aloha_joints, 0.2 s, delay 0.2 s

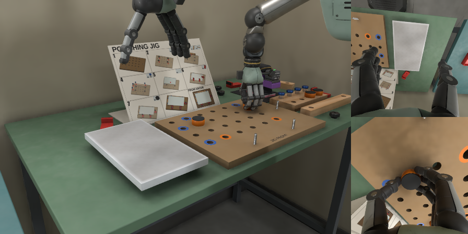R joints 86 31 -117 93 -61 -4 -8, 514 -182 43, -1 0 -100, -94 34 1, 37, tips 0 -25 144, 23 19 145, 0 30 147, -23 19 145. L joints 138 67 -127 134 -84 17 62, 379 332 300, -1 0 -100, 0 100 0, 126, tips 0 76 145, 23 -74 147, 0 -74 147, -23 -74 147. Torso joints 871. Base. Camera -186 701 405, 74 -56 -36, -60 -80 0
[2.402, 1.174, -2.225, 2.338, -1.466, 0.302, 1.082, 1.00, 0.000, 0.076, 0.145, 0.023, -0.074, 0.147, 0.000, -0.074, 0.147, -0.023, -0.074, 0.147, 1.509, 0.540, -2.044, 1.616, -1.071, -0.073, -0.148, 0.30, 0.000, -0.025, 0.144, 0.023, 0.019, 0.145, 0.000, 0.030, 0.147, -0.023, 0.019, 0.145, 0.871, 0.000, 0.000, 0.000]

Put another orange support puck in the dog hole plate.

[2.402, 1.174, -2.224, 2.338, -1.466, 0.302, 1.082, 1.00, 0.000, 0.076, 0.145, 0.023, -0.074, 0.147, 0.000, -0.074, 0.147, -0.023, -0.074, 0.147, 1.502, 0.537, -2.047, 1.608, -1.066, -0.076, -0.153, 0.18, 0.000, -0.016, 0.142, 0.023, 0.017, 0.144, 0.000, 0.019, 0.145, -0.023, 0.017, 0.143, 0.871, 0.000, 0.000, 0.000]
